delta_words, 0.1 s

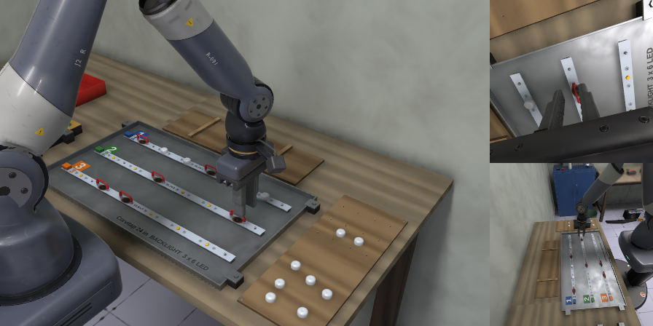R 5 594 767, 0 100 1, -61 1 -79, 24. Base. Camera 640, 0 55 84, 100 -1 0

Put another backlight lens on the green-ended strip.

R right 30 near 42 tipaway 0 B500500500
